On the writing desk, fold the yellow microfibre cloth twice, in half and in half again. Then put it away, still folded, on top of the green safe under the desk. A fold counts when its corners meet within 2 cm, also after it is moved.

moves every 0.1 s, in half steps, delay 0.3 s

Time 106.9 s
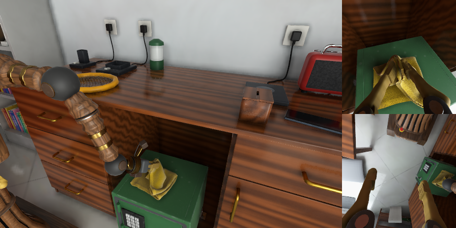C528 R416570303500600500537500593100e360505251 L488640405555557561582475449007e424539378

L447524495482470511500
L444524490480468510500
L445526488482468511500
L447526487482468511500
L448528485482468511500
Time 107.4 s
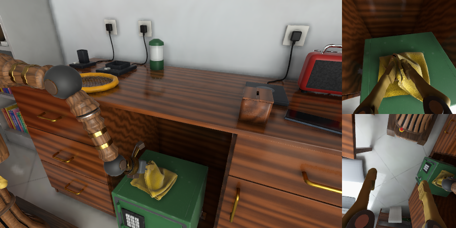C528 R416570303500600500537500593100e360505251 L481643404543565563590476464007e425538380

L450528486482470511500
L454526485484474510500
L462520488487478508500
L476512490
L487504496495492503500
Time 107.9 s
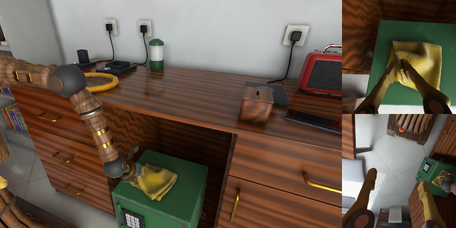C528 R416570303500600500537500593100e360505251 L471649401523576561597480488007e426539385

hold
hold
hold
L491502501
L485506501503500499500
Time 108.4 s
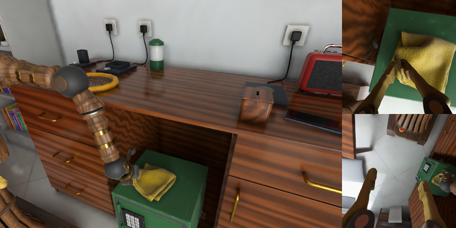C528 R416570303500600500537500593100e360505251 L466652399514580558599483499007e426540387

L480508502
L480508502
L483502501e501524504
L483498501500500500507
L481492500
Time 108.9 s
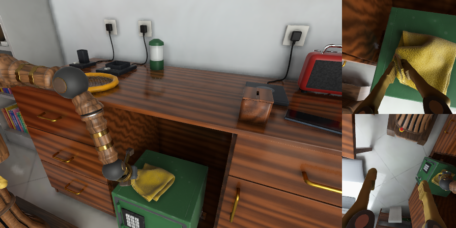C528 R416570303500600500537500593100e360505251 L464654400514579559599483499007e426541386

L480490502500500500517
L477486501
L472482501500500500524
L470478501
L471470499500500500530
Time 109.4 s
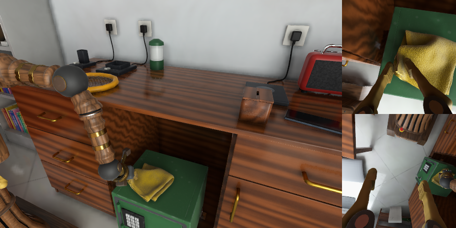C528 R416570303500600500537500593100e360505251 L461653400514579559599483499028e426540386

L477460501
L485452501
L491454501
L496462501500500500500
L497474501
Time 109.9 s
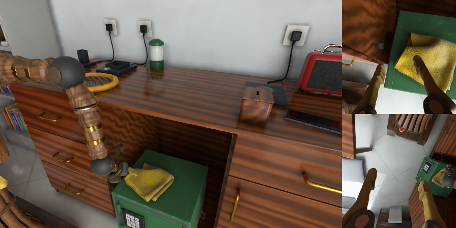C528 R416570303500600500537500593100e360505251 L456647400514579559599483499069e425531385

hold
hold
hold
hold
L503520505498502499497
